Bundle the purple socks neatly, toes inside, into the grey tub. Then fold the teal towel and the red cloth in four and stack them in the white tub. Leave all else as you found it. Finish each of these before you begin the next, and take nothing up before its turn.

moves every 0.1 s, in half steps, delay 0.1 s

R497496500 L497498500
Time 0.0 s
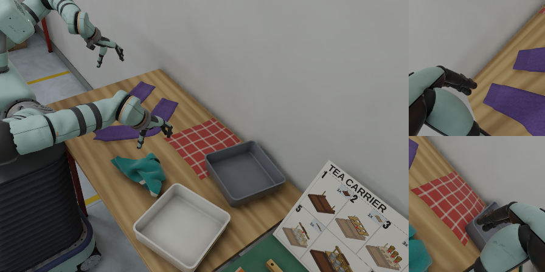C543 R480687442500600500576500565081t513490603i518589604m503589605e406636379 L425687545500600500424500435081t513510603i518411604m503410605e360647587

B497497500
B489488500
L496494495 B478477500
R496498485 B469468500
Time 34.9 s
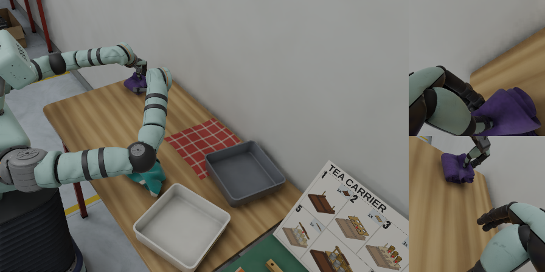C543 R475708513500600500500500600081t513489603i518589604m503590605e472684420 L450725581504600509457509410006t512473605i518455606m504453605e365703559

L501520506
hold
hold
hold
hold
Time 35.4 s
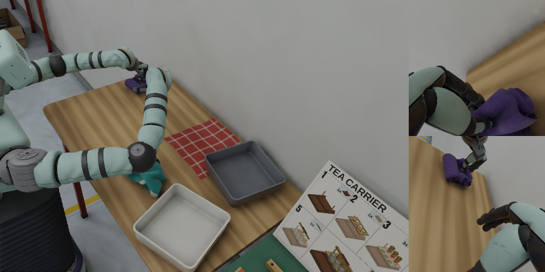C543 R475708513500600500500500600081t513489603i518589604m503590605e472684420 L451730583504599509457510410006t512473605i518454606m504453605e365706559

hold
L494500498
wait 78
Lt502491497i500505498m500500499
Lt501501499i500494499m500493499
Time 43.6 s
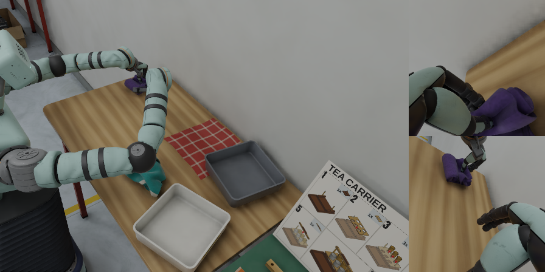C543 R475708513500600500500500600081t513489603i518589604m503590605e472684420 L450730583504599509457510410006t512473605i518454606m504453605e364706559

Lt501508500i500487500m500489500
Lt501509500i500487499m500490500
Lt501509500i500490499m500493500
Lt500507500i500496500m500497500
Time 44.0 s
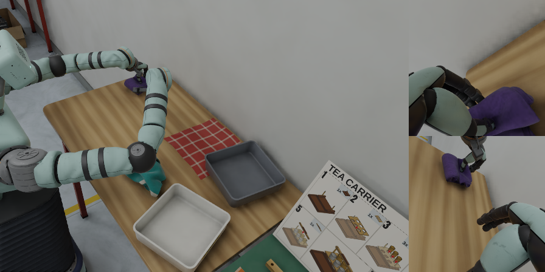C543 R475708513500600500500500600081t513489603i518589604m503590605e472684420 L450730583504599509457510410022t513477604i518443606m504443605e364706559

Lt500505500i500499500
Li500501500
Lm500501500
L497496500t500496500i500502500
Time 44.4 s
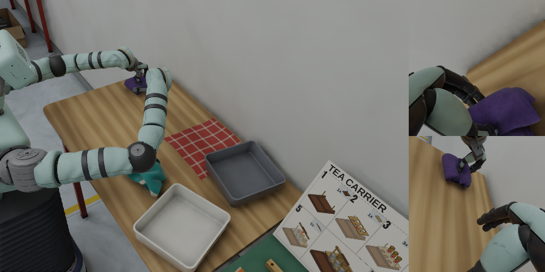C543 R475708513500600500500500600081t513489603i518589604m503590605e472684420 L450730583504599509457510410031t513484604i518440605m504440605e364706559

L497488500t500491499i500504499m500503499
L497480498t501486498i500507499m500504499
L497468498
L494456498500502500500t500495499
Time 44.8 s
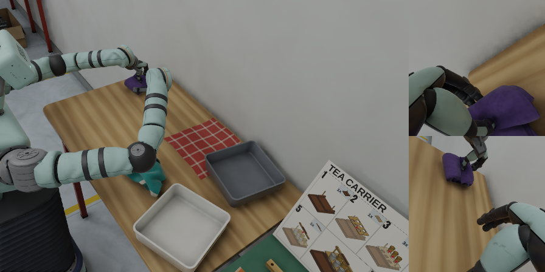C543 R475708513500600500500500600081t513489603i518589604m503590605e472684420 L450728583504599509457510410017t513474603i518445604m504443605e365705559

L484452495500510500500t499500500i500501500m500502500
L469452495499520502500t499502501
L449460492498532503500t500503501i500499500
L435470490498542503500t500502501i500499501
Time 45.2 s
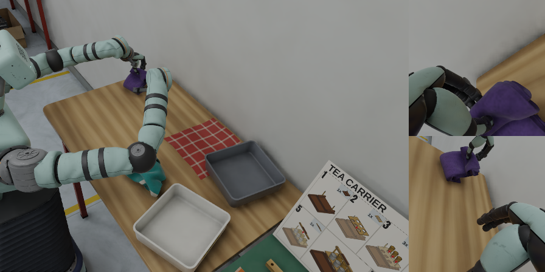C543 R475708513500600500500500600081t513489603i518589604m503590605e472684420 L446718582505600509447510416015t513473603i518446604m504445604e362702562

L428474490498548503500t500502501
R495498504 L427476488496550505500
R485502524500506500500 L429476488496548505500t500506500i500495500m500495500
R474508545503512500500 L429476488496548505500t500506500m500495501
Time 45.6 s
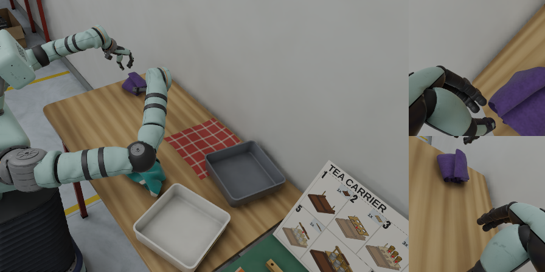C543 R475708514500600500500500600081t513489603i518589604m503590605e472684420 L432714580505600506424508436017t513475604i518445605m504445604e345703569

R463512567503516500500 L428476490496550505500
R456516580503518500500 L428476490496550505500
R451518583504518498500 L428476490496548505500
R451518583504520498500 L429476488496548505500
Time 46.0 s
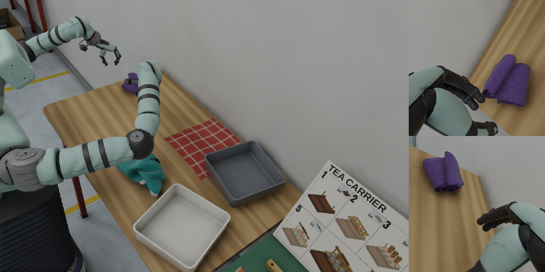C543 R467712530500600501513499599081t513489603i518589604m503590605e469684432 L415708578504600503404504472028t513481604i518440605m504441605e329702573

R453516584504520498500 L431476486496550505500
R453516584506520499500 L432478488496548505500
R453518584507520498500 L444480491496538505500
R453518584505520496500 L460484493496526505500
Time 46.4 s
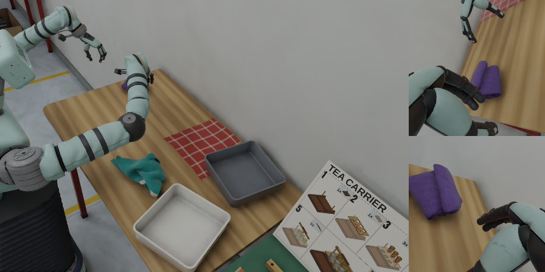C543 R457716550501600503528497596081t513489603i518589604m503590605e460684450 L400704575502600501400501508028t513481604i518440605m504441605e317700573

R454518583504520498500 L479490495498514503500
R455516578506520499500 L494496495
R463512564506516499500
R473508547504512498500
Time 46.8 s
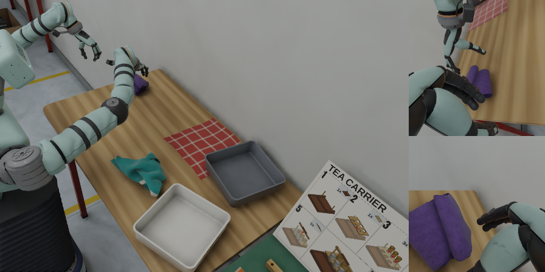C543 R448720566502600504540495592081t513489603i518589604m503590605e444685468 L396703575500600500401500516028t513481604i518440605m504441605e314699573

R485502524
hold
hold
hold
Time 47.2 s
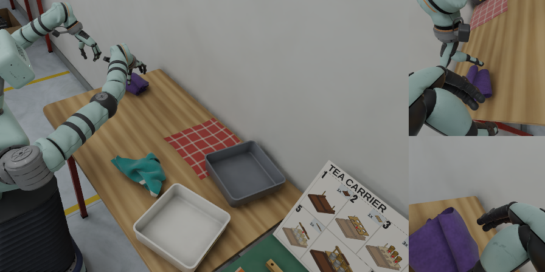C543 R444722573503600506545494589081t513489603i518589604m503590605e434686475 L396703575500600500401500516028t513481604i518440605m504441605e314699573

R499498494
hold
hold
hold
L501494496
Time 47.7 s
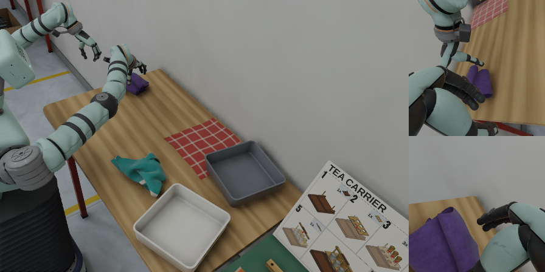C543 R444722573503600506545493589081t513489603i518589604m503590605e434686475 L396703575500600500401500516028t513481604i518440605m504441605e314699573

hold
L500496497
hold
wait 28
R495520506501504498500
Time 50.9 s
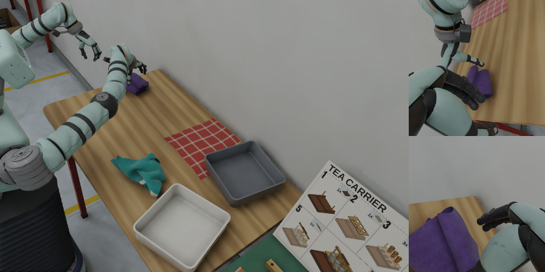C543 R445722573503600506545493589081t513489603i518589604m503590605e434686475 L397703575500600500401500516028t513481604i518440605m504441605e314699573

R491542518501508498500
R492548514500506500500
R495544504
R498542496
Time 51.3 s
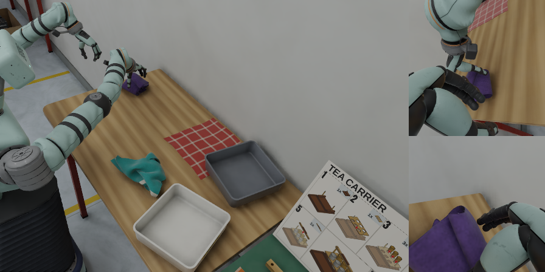C543 R444729577503600506548493588081t513489603i518589604m503590605e426690479 L396703575500600500401500516028t513481604i518440605m504441605e314699573

R498536493
R499520492
R498504493
hold
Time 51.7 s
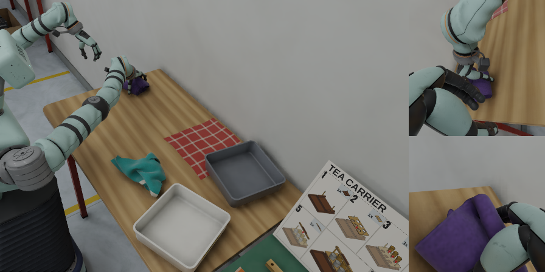C543 R444737577503600506548493587081t513489603i518589604m503590605e425694479 L397703574500600500401500516028t513481604i518440605m504441605e314699573

hold
hold
hold
Rt500501500
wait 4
Rt500501500
Rt500502500
Rt500503500
Rt500505502i500499501m500499500
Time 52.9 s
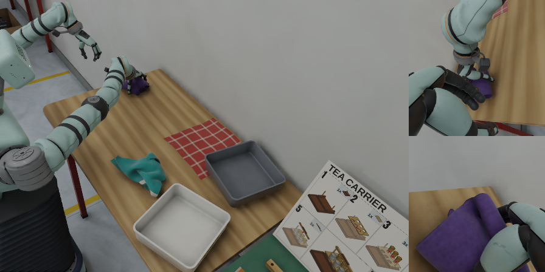C543 R443737577503600506548493588081t513491603i518589604m503590605e424694480 L397703575500600500401500516028t513481604i518440605m504441605e314699573

Rt500513503i500489502m500494500
Rt500518502i500484501m500488500
Rt500515501m500488500
Rt500512500i500490500m500488500
Rt500511500i500489500m500488500
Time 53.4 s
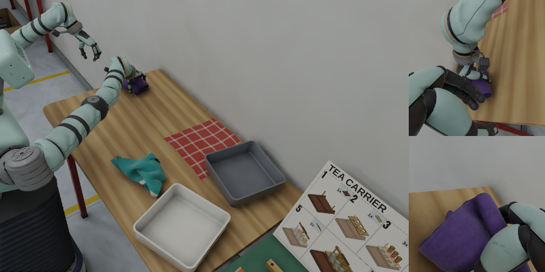C543 R443737577503600506548493588067t513500605i518576606m503581605e424694480 L396702574500600500401500516028t513481604i518440605m504441605e314699573

Rt500512500i500488500m500488500
Rt500512500i500489500m500488500
Rt500511500i500492500m500488500
Rt500511500m500495500
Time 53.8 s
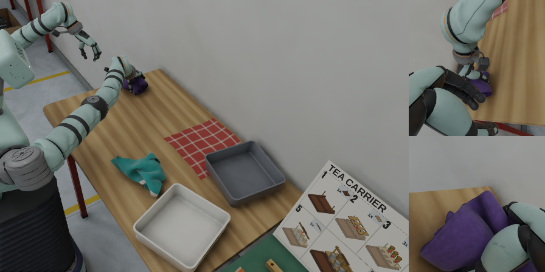C543 R443737577503600505548494588043t512508605i518563605m503565605e424694480 L396703574500600500401500516028t513481604i518440605m504441605e314699573

Rt501511500i500495500m500494500
Rt501511500
Rt501503499i500496499m500497499
Rt501508498i500492498m500495498
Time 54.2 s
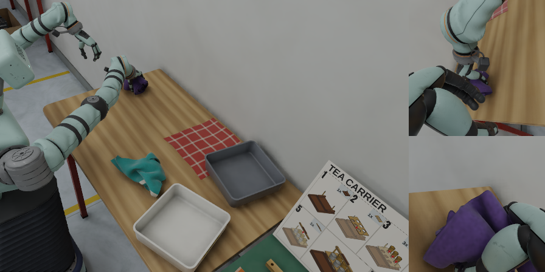C543 R443737577503600506548494588031t512514605i518557606m503557606e424694480 L396702574500600500401500516028t513481604i518440605m504441605e314699573

Rt501513497i500490497m500494498
hold
Ri500495499
hold
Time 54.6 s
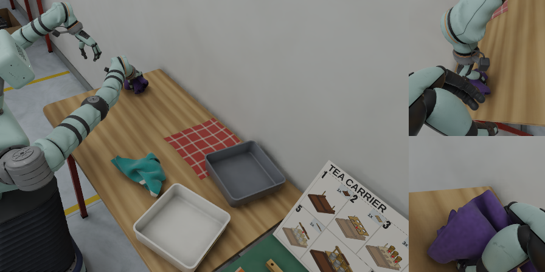C543 R443737577503600506548493588018t513520604i518550604m503552604e424694480 L397703575500600500401500516028t513481604i518440605m504441605e314699573

Rt501507499i500496499m500498500
Rt501508499i500495499m500497500
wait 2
Rt501506499i499496499
Rt500504500i499497500m500498500
Rt500503500i500498500
R499484492t500502500
R499462487
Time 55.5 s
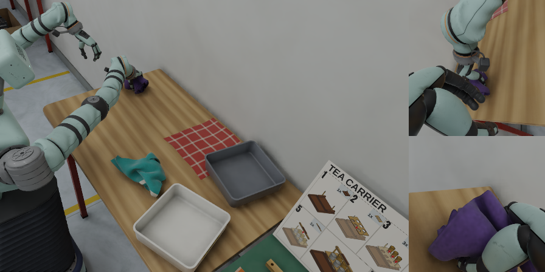C543 R443737578503600506548493587017t513521604i518550605m503551605e424694480 L396703575500600500401500516028t513481604i518440605m504441605e314699573

R499444484
R501440481t500503500e520468490
R506434472t500502500
R510424463i500498500m500499500
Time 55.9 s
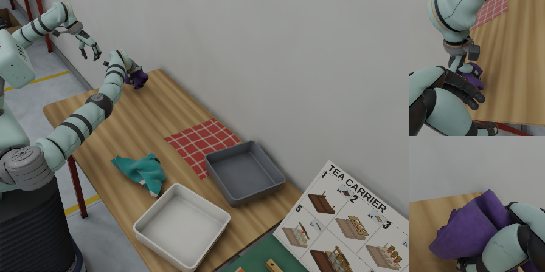C543 R444728576504600506548493588018t512520605i518550605m503550605e429688478 L397703575500600500401500516028t513481604i518440605m504441605e314699573

R512424459
R514434461
R510454470
Rm500498500
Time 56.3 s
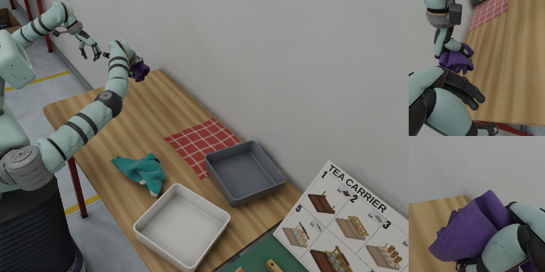C543 R446714569504600506548492587019t512519605i518550606m503551605e439680471 L397702575500600500401500516028t513481604i518440605m504441605e314699573

R500494493
hold
hold
hold
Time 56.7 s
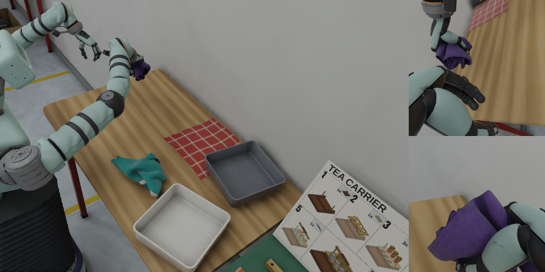C543 R447710567504600506548493587019t512519605i518550606m503550606e441679470 L397703575500600500401500516028t513481604i518440605m504441605e314699573

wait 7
R517496477500502500500 L511496471500508500500
R536494457500504500500 L524496443500514500500e536512502
R556494437499506502500 L534498423502518501500
R568494424499508502500e561494438 L539496412500520500500
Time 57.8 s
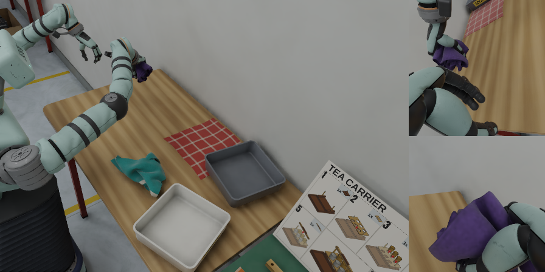C543 R451710563504600506549493587019t512519605i518550606m503550606e446679466 L399703569500600500402500522028t513481604i518440605m504441605e317700573

R574492420499508502500 L539496410500522500500
R572492419498510503500 L537496408498522499500
R572494419498510503500 L539498410498522499500
R574492420497508500500 L539498410500522500500e573510489
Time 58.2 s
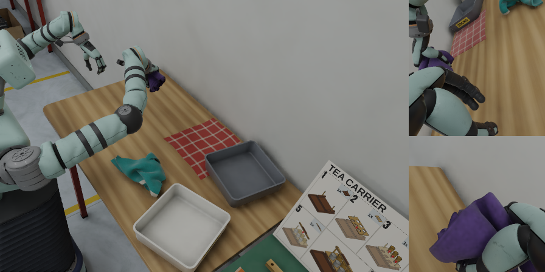C543 R466710546503600505555494583019t512519605i518550606m503550606e459678450 L408703550500600500407499537028t513481604i518440605m504441605e329700573

R574494420497508500500 L539496410500520500500e576510484
R574494420497508500500 L538496414498520499500
R574492420499510502500 L532496426498518499500
R572492419498510503500 L521496444498514499500
